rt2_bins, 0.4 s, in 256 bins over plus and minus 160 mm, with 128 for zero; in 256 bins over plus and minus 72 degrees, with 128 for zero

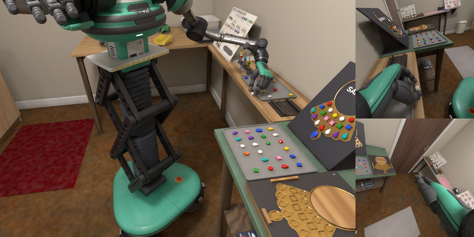R 342 -377 1263, 0 0 -100, 100 0 0, 30, tips 55 104 74, 27 143 97, 5 153 102, -18 145 97, -40 123 85. L 322 429 826, -14 -40 -90, -91 41 -4, 12, tips 15 -27 125, 15 -66 126, 6 -43 75, -10 -40 66, -22 -39 60. Base. Camera 799 -507 1334, -62 57 -55, 70 72 -4

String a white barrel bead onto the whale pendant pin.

0 128 128 128 128 128 128 177 128 128 128 128 128 128 128 128 128 128 128 128 128 128 128 128 128 122 128 128 128 222 128 128 128 128 128 128 128 128 128 128 128 128 128 128 128 128 128 128
